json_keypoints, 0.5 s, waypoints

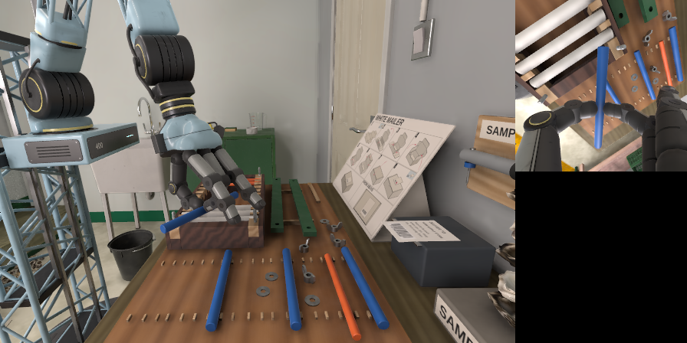R 507 -347 123, 18 -15 -97, 76 -61 23, 8, tips 0 -18 158, 30 106 172, 0 13 160, -30 100 173. Camera 596 -820 322, 3 96 -27, 100 -4 -5
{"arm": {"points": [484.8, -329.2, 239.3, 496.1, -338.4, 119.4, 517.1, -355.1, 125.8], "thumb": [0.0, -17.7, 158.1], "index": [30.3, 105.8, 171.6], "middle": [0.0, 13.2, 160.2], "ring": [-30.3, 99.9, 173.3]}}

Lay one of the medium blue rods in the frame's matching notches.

{"arm": {"points": [509.8, -205.7, 226.0, 515.2, -226.1, 107.5, 521.0, -244.5, 112.6], "thumb": [0.0, -14.5, 156.6], "index": [30.3, 111.3, 167.6], "middle": [0.0, 8.2, 157.3], "ring": [-30.3, 99.9, 173.2]}}
